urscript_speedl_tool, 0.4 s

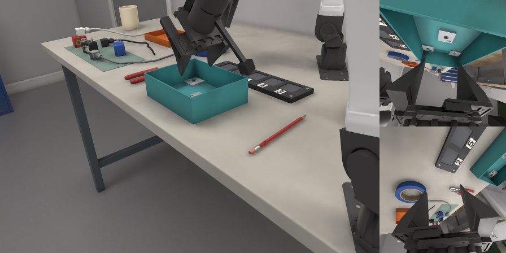R 85 206 940, -33 94 -8, -26 -17 -95, 75. L -3 237 694, -37 74 56, -83 0 -56, 75. Camera 323, -4 49 87, 100 8 0

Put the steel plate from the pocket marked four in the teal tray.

speedl(in_tool([0.000, 0.000, 0.000, 0.00, 0.00, 0.00]), a=5) # right
rq_move(0) # right
speedl(in_tool([-0.032, 0.011, -0.161, -0.01, -0.02, -0.02]), a=5) # left
rq_move(1) # left
